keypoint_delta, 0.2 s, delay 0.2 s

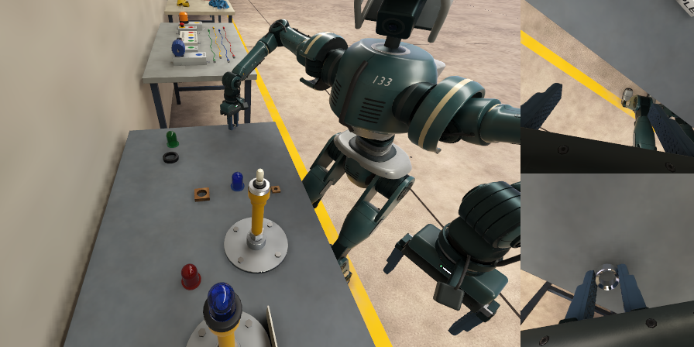R -94 651 1060, 1 100 1, -58 1 -81, 27. L 291 439 203, 0 100 0, -57 0 82, 110. Base. Camera 684, 3 66 75, 100 -4 0

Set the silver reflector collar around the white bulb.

R511462436497501496504501505 B500500500
